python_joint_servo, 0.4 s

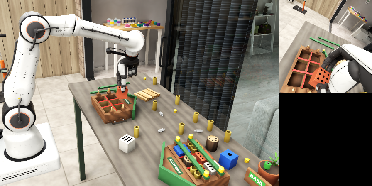R joints 1 11 96 9 84 -108, 563 106 172, -9 -8 -99, 28 95 -10, 48, tips 22 30 177, 34 99 178, 9 98 178, -14 61 79, -31 59 72. Torso joints 453. Base. Camera 86 -987 720, 42 79 -44, 89 -45 4
arm.servo_j([0.014, 0.185, 1.674, 0.149, 1.468, -1.879])
arm.gripper.move(0.048)
arm.move_thumb(0.022, 0.030, 0.177)
arm.move_index(0.034, 0.099, 0.178)
arm.move_middle(0.009, 0.098, 0.178)
arm.move_ring(-0.014, 0.061, 0.079)
arm.move_little(-0.031, 0.059, 0.072)
torso.move(0.453)
base.move(0.000, 0.000, 0.000)

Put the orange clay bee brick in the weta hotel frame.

arm.servo_j([-0.096, 0.159, 1.683, 0.065, 1.640, -2.043])
arm.gripper.move(0.033)
arm.move_thumb(0.023, 0.050, 0.173)
arm.move_index(0.033, 0.091, 0.176)
arm.move_middle(0.008, 0.087, 0.175)
arm.move_little(-0.030, 0.059, 0.073)
